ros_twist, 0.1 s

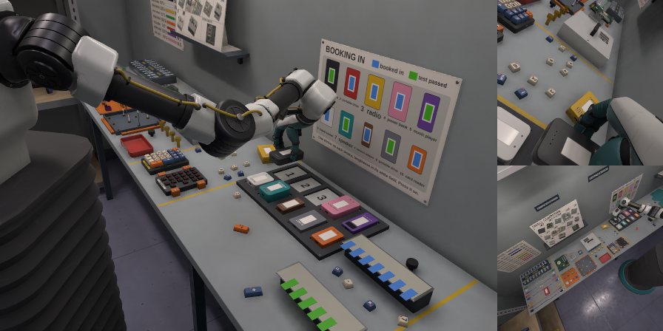R 467 -551 88, 0 0 -100, 77 64 0, 50, tips 16 14 125, 24 78 125, 7 79 125, -10 43 56, -22 41 51. Base. Camera -596 -619 634, 86 15 -49, 17 -98 1

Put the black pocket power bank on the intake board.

twist: {linear: {x: -0.012, y: -0.018, z: -0.064}, angular: {x: 0.00, y: 0.00, z: 0.00}}
gripper: {position: 0.035}
thumb: {thumb_x: 0.000, thumb_y: 0.000, thumb_z: 0.000}
index: {index_x: 0.000, index_y: 0.000, index_z: 0.000}
middle: {middle_x: 0.000, middle_y: 0.000, middle_z: 0.000}
ring: {ring_x: 0.000, ring_y: 0.000, ring_z: 0.000}
little: {little_x: 0.000, little_y: 0.000, little_z: 0.000}
cmd_vel: {linear: {x: 0.000, y: 0.000}, angular: {z: 0.00}}
